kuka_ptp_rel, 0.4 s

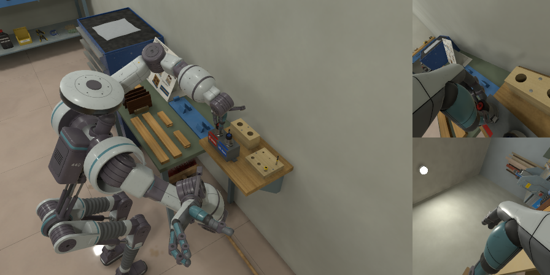R joints 77 33 61 139 -54 -59 67, 109 -776 450, 2 -99 16, -97 2 23, 119, tips 21 -14 152, 30 130 154, 6 130 154. L joints 149 -2 -100 89 94 -113 148, 669 -181 137, 0 0 -100, -45 -89 0, 23, tips 22 -38 152, 34 -81 154, 8 -83 153. Torso joints 277. Camera -142 -1095 1217, 45 57 -69, 78 -63 -1

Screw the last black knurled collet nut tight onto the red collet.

R: PTP_REL {A1 0.07, A2 0.06, A3 -0.09, A4 -0.14, A5 -0.09, A6 -0.01, A7 0.05}
L: PTP_REL {A1 -0.48, A2 10.58, A3 2.21, A4 14.74, A5 -17.15, A6 19.87, A7 -38.18}
L: GRIP(8.4)
L: SET_thumb({thumb_x -0.3, thumb_y 0.1, thumb_z 0.9})
L: SET_index({index_x -0.5, index_y 0.5, index_z 0.7})
L: SET_middle({middle_x 0.3, middle_y 0.5, middle_z -0.5})
SET_torso({t1 -1.1})
